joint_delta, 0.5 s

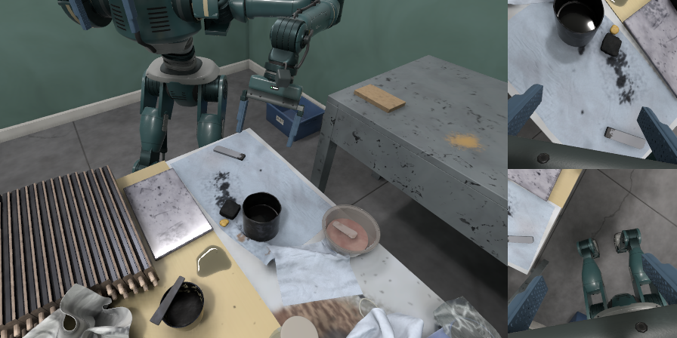R joints 125 5 -87 87 -56 97 -95, 347 59 332, 0 0 -100, 0 -100 0, 110. L joints 45 91 -41 109 93 -68 13, 440 432 148, 40 -15 -91, -11 -99 11, 110. Torso joints 339. Camera 936 504 532, -70 -14 -70, -19 98 0

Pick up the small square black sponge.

R500500500501500499500500 L681426254485397625466500
